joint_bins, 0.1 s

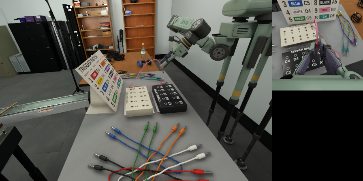R joints 20 118 -73 128 -97 103 106, 595 262 207, 68 -4 -73, 1 -100 7, 13. Torso joints 601. Base. Camera 579 1001 447, 22 -84 -49, -97 -22 -6

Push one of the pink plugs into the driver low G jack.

120 128 116 136 110 132 143 0 129 128 128 128
